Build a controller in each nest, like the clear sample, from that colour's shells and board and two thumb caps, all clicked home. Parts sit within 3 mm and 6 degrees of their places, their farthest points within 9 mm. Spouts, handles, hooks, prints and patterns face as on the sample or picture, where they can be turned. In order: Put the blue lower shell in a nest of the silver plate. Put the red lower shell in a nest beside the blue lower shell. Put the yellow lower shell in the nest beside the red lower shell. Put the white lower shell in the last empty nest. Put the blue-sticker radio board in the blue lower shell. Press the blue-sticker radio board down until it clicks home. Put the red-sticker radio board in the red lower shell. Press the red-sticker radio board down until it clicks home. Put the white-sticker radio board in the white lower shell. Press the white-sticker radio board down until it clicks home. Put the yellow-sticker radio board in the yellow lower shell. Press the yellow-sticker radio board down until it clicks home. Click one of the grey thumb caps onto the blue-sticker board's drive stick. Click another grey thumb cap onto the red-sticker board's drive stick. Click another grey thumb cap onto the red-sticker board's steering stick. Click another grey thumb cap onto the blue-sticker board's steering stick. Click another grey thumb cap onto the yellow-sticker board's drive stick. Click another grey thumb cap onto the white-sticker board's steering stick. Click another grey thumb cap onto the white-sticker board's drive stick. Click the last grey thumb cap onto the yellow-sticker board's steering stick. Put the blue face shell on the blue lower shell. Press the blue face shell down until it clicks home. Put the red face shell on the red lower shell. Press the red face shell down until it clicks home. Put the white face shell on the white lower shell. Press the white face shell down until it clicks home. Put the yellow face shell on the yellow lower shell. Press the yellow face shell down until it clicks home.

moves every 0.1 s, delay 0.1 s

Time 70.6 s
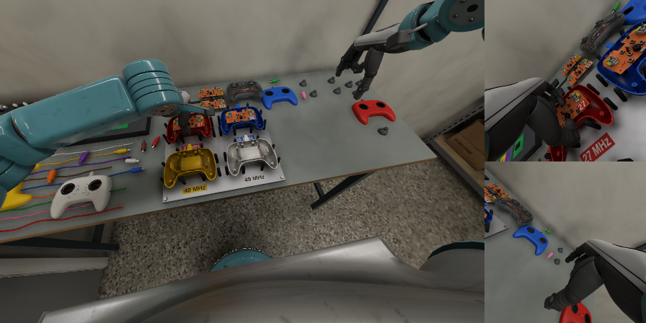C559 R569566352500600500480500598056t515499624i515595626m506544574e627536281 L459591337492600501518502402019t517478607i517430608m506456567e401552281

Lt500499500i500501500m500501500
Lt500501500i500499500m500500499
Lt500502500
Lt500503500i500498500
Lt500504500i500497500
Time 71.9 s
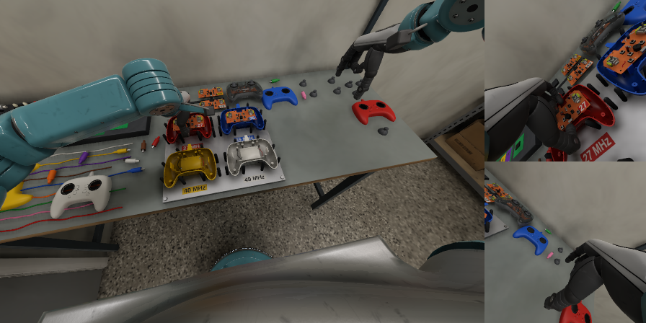C559 R569566352500600500480500598056t515499624i515595626m506544574e627536281 L459591337492600501518502402031t515486607i516423607m506456574e401552281

L502486493493498495500t501498499
L502493489491498493500t500498499e497495499
L502502487491498493500
L502507490493499495500
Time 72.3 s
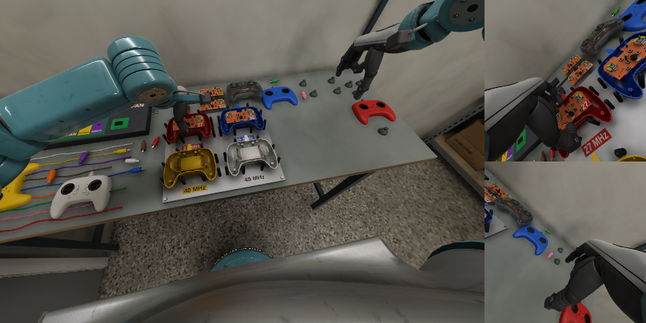C559 R569566352500600500480500598056t515499624i515595626m506544574e627536281 L460587333499600491520491402028t516483607i516423607m506456574e400550280

L501509496
L500510500
L500511500
L500510500
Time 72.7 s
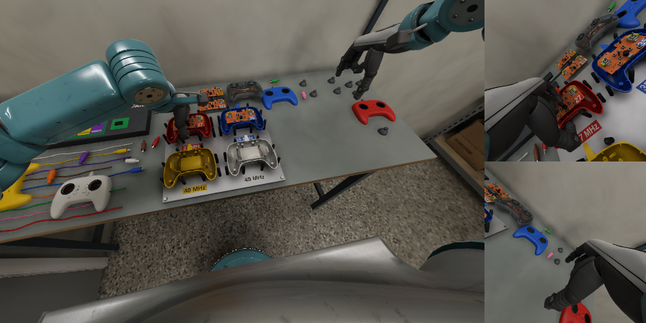C559 R569566352500600500480500598056t515499624i515595626m506544574e627537281 L461590331503599486520486403028t516483606i516423607m506456574e400552280

L500512499
Li499498502
Li499497503
L500505498497500500500i499497504
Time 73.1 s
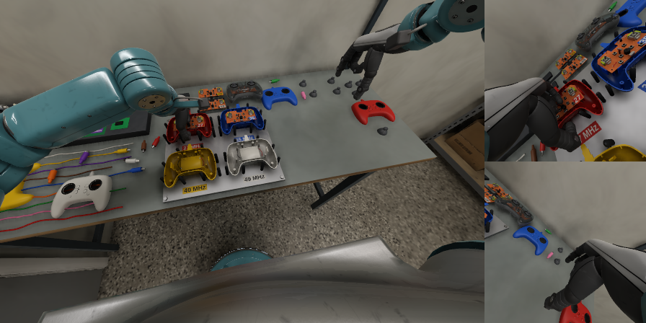C559 R569566352500600500480500598056t515499624i515595626m506544574e627537281 L461591332503599489520488403027t516483606i517425605m506456574e400553280

L500501498i499496505
L500497499
L499494499
L499495500i499497502
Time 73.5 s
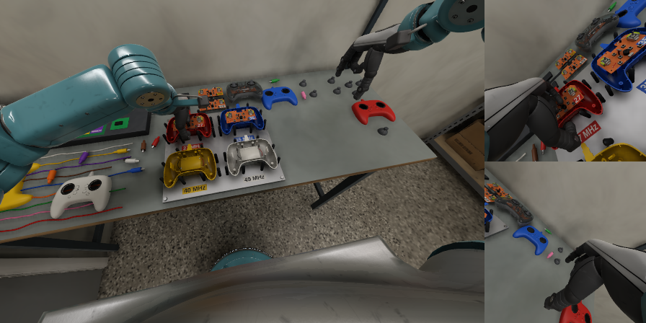C559 R569566352500600500480500598056t515499624i515595626m506544574e627536281 L461590331503599487520487403028t516483606i516423609m506456574e400552280

Li500499500
Li500501498
Li501502498
L500498500
